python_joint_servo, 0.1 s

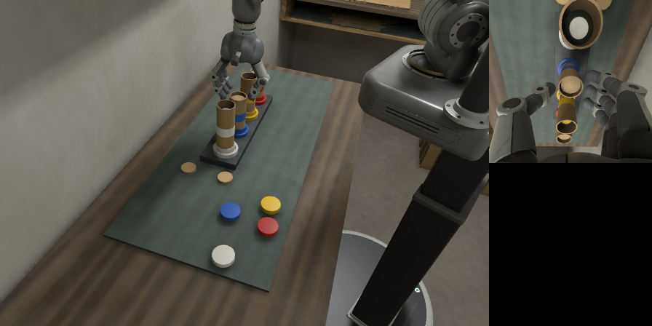R joints -40 31 -18 120 11 34 -27, 490 189 180, 4 2 -100, 90 44 4, 55, tips 0 -40 175, 30 37 178, 0 38 178, -30 37 178. Torso joints 913. Base. Camera -109 875 720, 47 -58 -67, -75 -67 5
arm.servo_j([-0.693, 0.537, -0.322, 2.098, 0.186, 0.592, -0.479])
arm.gripper.move(0.055)
arm.move_thumb(0.000, -0.040, 0.175)
arm.move_index(0.030, 0.037, 0.178)
arm.move_middle(0.000, 0.038, 0.178)
arm.move_ring(-0.030, 0.037, 0.178)
torso.move(0.913)
base.move(0.000, 0.000, 0.000)

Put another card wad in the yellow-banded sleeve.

arm.servo_j([-0.722, 0.519, -0.354, 2.102, 0.188, 0.616, -0.484])
arm.gripper.move(0.063)
arm.move_thumb(0.000, -0.045, 0.175)
arm.move_index(0.030, 0.041, 0.179)
arm.move_middle(0.000, 0.042, 0.178)
arm.move_ring(-0.030, 0.042, 0.178)
torso.move(0.912)
